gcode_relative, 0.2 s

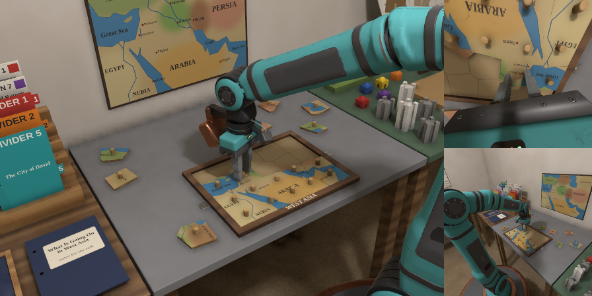R 366 306 35, 0 0 -100, -72 69 0, 28. Camera -534 419 702, 83 -6 -55, -11 -99 -6

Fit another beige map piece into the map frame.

G91 G1 X17.3 Y-0.2 Z10.8
